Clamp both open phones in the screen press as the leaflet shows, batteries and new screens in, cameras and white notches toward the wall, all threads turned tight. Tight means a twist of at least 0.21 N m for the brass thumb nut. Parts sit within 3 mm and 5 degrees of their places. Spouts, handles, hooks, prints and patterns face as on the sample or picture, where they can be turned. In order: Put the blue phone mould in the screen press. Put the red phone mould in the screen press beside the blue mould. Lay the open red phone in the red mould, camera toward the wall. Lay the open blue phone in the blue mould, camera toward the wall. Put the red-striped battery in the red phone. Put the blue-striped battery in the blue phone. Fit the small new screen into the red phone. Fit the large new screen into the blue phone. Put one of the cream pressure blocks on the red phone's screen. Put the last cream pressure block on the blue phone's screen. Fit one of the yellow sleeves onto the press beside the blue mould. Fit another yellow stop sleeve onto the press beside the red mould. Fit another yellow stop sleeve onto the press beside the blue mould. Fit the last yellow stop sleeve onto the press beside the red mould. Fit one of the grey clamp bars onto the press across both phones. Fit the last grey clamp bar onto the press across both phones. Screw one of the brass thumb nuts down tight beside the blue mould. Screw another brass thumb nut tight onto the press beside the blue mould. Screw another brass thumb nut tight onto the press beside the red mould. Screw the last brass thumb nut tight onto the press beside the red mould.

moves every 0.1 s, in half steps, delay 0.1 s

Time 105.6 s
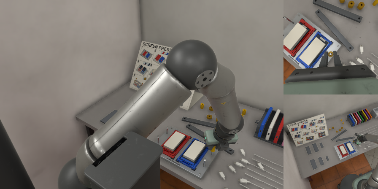C533 R564675415497591540600500508017e522551355

R500510500
R500510500
R500512500
R500512500
R500510500
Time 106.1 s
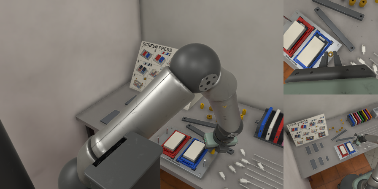C533 R564679415497591540600500508017e524553355

R500510500
R500510500
R500508500
hold
hold
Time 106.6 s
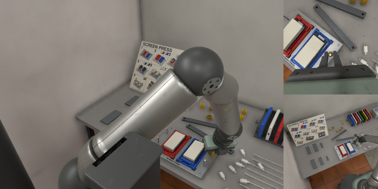C533 R564681415497591540600500508017e526555355

R500502500500500500510
R500502500500500500509
hold
hold
R500492500
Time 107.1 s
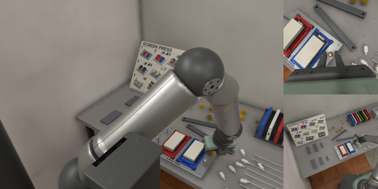C533 R564682415497591541600500508026e526555355

R501478502
R501464511
R502456532500498500500
R506462559
R510482591
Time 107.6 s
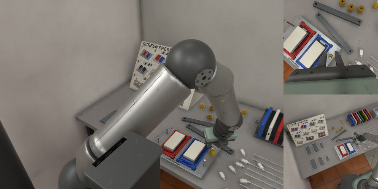C533 R564673421497591541600500509026e522551357

R513500614500500500508
R513506625500498500500
R512508625
R514508626
R514508626502498499500
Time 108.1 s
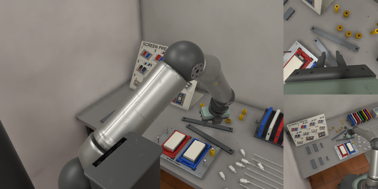C533 R567673453496591540599500510034e522560377

R512508627
R513508625
R512508623500498500500
R513506614
R512506594
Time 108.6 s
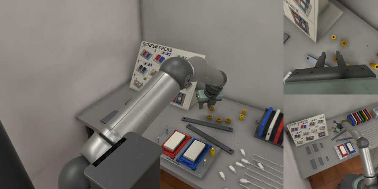C533 R571676487494592540599501512034e521580400

R509508569
R505514538
R503514516502500499500
R503506505
hold
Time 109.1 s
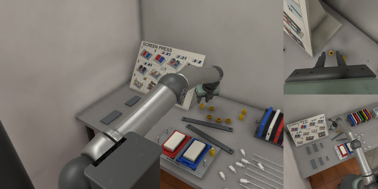C533 R572679500495591540599501512034e520599410

R500500500
hold
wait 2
R503506501
R504514503
R501522502
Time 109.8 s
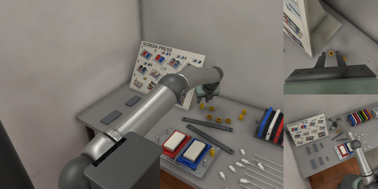C533 R572679500495591541599500512034e520599410

R500524500
R500520500
R500514500
R500508500
R500504500
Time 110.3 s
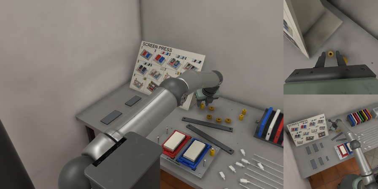C533 R573684501495591540599500512034e521603411

hold
R500500500499500498479
hold
hold
hold
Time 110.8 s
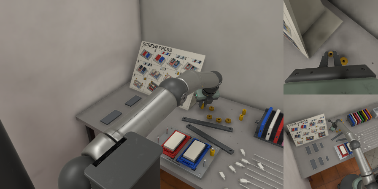C533 R573685501495591540599500512016e520603411

hold
hold
R500482500
R496464495500498500500
R482450480500496500500
R463448465500492500500
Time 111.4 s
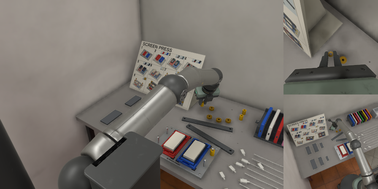C533 R572680500495591540599499513017e520600410

R438460441500488500500
R421478423499484503500
R411486412499480503500
R407488409498480501500
R405488408498480501500
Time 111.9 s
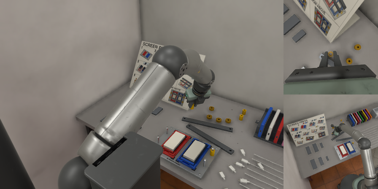C533 R552671481490591540596499527017e516570397

R405488408498480501500
R407488409498480501500
R411490412498480501500
R425492427498484501500
R442494444499488503500
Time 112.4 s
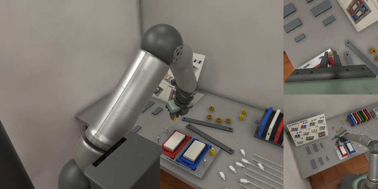C533 R527668456483592537590499544017e510550380

R463504465499492503500
R482514482
R494512496500498500500
hold
hold
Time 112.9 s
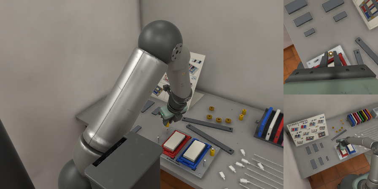C533 R520669450481591536588499548017e508546375

hold
R500502500
R502504499
R502506499
R500508500
R500510500
R500510500
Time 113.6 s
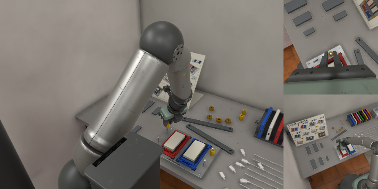C533 R520671450481591536588500548017e510548375

R500510500
R500510500
R500512500
R500512500
R500512500
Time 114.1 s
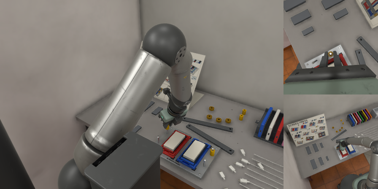C533 R520673450481591536588499548017e511549376

R500510500
R500510500
R500512500
R500512500
R500510500
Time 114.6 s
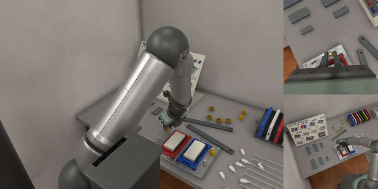C533 R520677450481591536588499548017e513551377

R500510500
R500512500
R500512500
R500510500
R500510500
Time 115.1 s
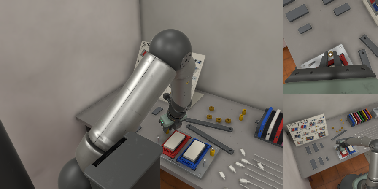C533 R520680450481591536588499548017e515553378

R500508500
hold
hold
R500500500500500500510
hold
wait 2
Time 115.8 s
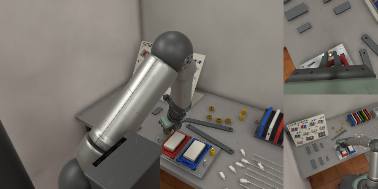C533 R520681450481591536588500548017e516554378

hold
hold
R500496500
R500480500
R503462501
R512446503500504500500
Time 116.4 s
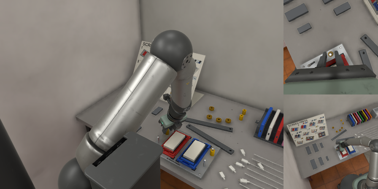C533 R520679450481591536588499548027e514553378

R532444507500512500500
R563466516500522500500
R593492526500532500508
R613508532500540500500
R624510531500544500500
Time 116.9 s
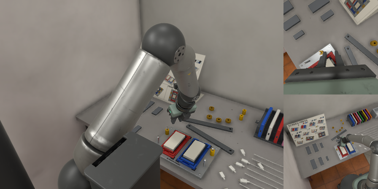C533 R534669453487591538594500533032e511549377

R628512531500546500500
R630512531500546500500
R628512531502546499500
R628512531502548499500
R630512531500548500500
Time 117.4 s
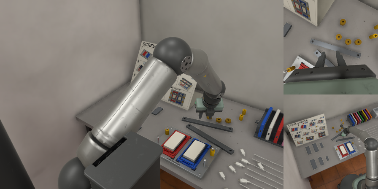C533 R569672462503591540600500491035e517562388

R628512531499546498500
R626512531501544497500
R618510528501542497500
R600510523502536499500
R571510519502526499500
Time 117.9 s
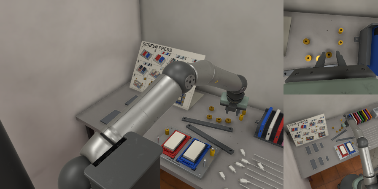C533 R604675470520592535586500450035e524587401

R542516509499516498500
R518518505
R505510502502502499500
hold
hold
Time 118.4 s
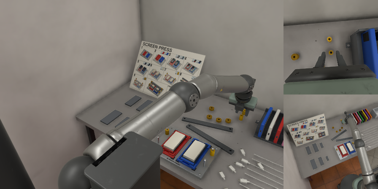C533 R614679472525591532579500439035e528603403

hold
R502508504
R503514505
R504522503
R503522501
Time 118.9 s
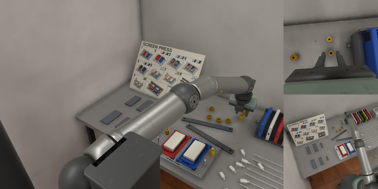C533 R615680473525591532579500439035e528605403

R500522500
R501516502
hold
R500504500
R499502498500500500479
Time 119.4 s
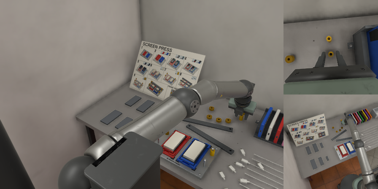C533 R615685473525591532579500439035e529609403

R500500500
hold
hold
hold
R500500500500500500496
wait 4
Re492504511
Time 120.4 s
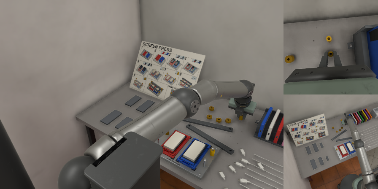C533 R615685473525591532579500439017e529609403

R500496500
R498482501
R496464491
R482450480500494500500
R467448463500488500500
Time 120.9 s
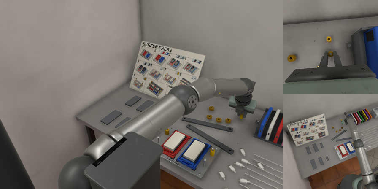C533 R615681472525591532579500439017e527605404

R449464440498484501500
R435482425498480501500
R423488415498476501500
R419490406498474501500
R416490405499474503500
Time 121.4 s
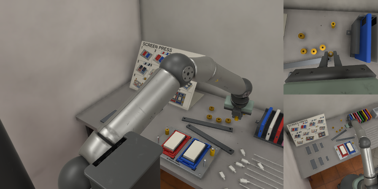C533 R600672456520591536588499453017e521573395

R416490403499472503500
R417490402499472503500
R418490404499474503500
R418490404499474503500
R417490402501472502500
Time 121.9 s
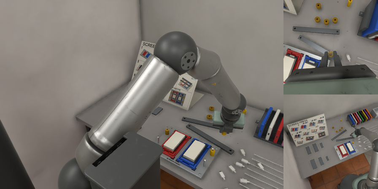C533 R577669429510591540597499477017e516551372

R421490405501474502500
R426492411499476503500
R439496429499480503500
R454504447499486503500
R475514467498492501500
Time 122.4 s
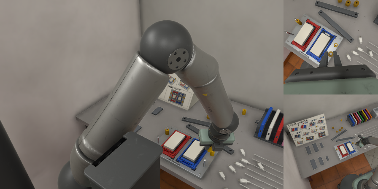C533 R556666405500591541600500500017e509540353

R489522487500496500500
R498516496
hold
R500500500
hold
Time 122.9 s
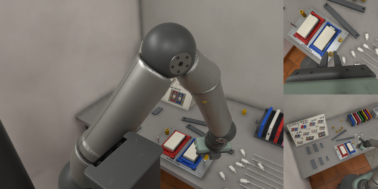C533 R552669401499591541600500504017e510541350

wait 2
R500502500
R500506500
R500508500
R500508500
R500510500e504504509
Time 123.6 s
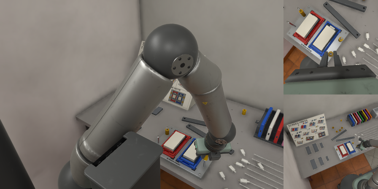C533 R552671401499591541600500504017e511541350

R500512500
R500512500
R500510500
R500510500
R500510500e505506506
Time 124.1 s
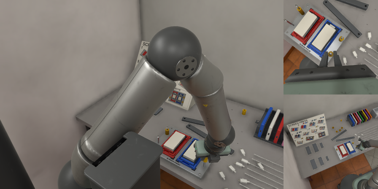C533 R552674401498591541600500504017e513543351

R500512500e506506508
R500512500e507506505
R500510500
R500510500
R500512500
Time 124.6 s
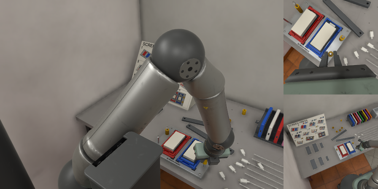C533 R552677401499591541600500504017e515545352

R500512500
R500510500
R500510500
R500512500
R500512500
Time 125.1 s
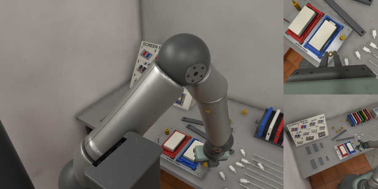C533 R552680401499591541600500504017e518547351

R500510500e505506506
hold
hold
hold
R500500500500500500510
R500500500500500500509
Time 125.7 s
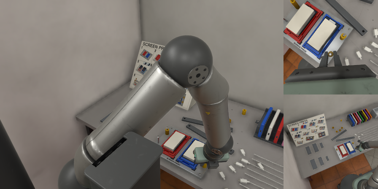C533 R552681401499591541600500504017e519548352

hold
hold
R500496500
R500482500
R500466500
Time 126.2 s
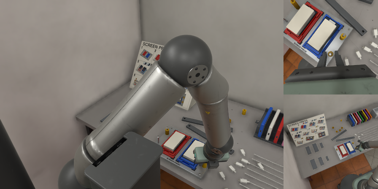C533 R552681401499591541600500504026e519548352

R501448502
R506444508501502502500
R520460524503508501500
R538484546503514501508
R557500568504522500500
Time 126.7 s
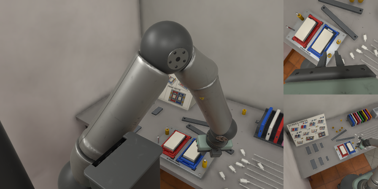C533 R556669405500591542600500499026e510541354

R569506584506528499500
R577508592508532498500
R579510595507532497500
R581510594507532497500
R581508594507532497500
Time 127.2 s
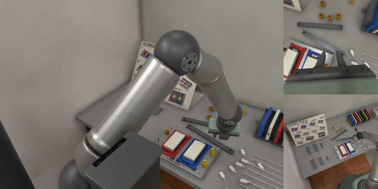C533 R575671429513588545596500472034e517550368

R580508592507532497500
R580508592506532495500
R580508592508532494500
R580508592508532494500
R582510592506532495500
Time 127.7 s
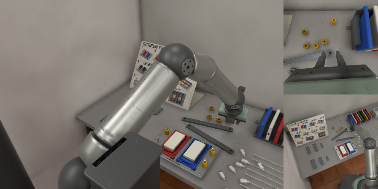C533 R597673454529585545584500445034e520566389

R582508592506532495500
R580508588505530493500
R572506581505528493500
R557506568504524494500
R541508549503518496500
